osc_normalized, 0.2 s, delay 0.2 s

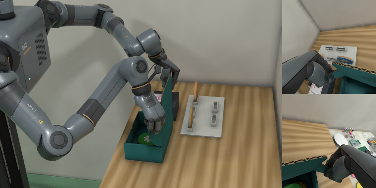R 539 -49 961, -8 22 -97, 64 -74 -22, 1, tips 17 35 124, 24 52 125, 6 55 126, -13 41 61. L 553 216 964, -11 -22 -97, -70 -68 23, 1, tips 17 -37 124, 24 -53 125, 6 -57 125, -13 -41 61. Base. Camera 727 -1244 1781, -16 85 -50, 99 16 -4

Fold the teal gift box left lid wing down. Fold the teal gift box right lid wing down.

[-0.019, 0.032, 0.004, 0.080, -0.019, -0.204, 1.00, 0.000, 0.000, 0.000, 0.000, 0.000, 0.000, 0.000, 0.000, 0.000, 0.000, 0.000, 0.000, -0.024, -0.029, 0.002, -0.076, -0.012, 0.211, 1.00, 0.000, 0.000, 0.000, 0.000, 0.000, 0.000, 0.000, 0.000, 0.000, 0.000, 0.000, 0.000, 0.000, 0.000, 0.000]
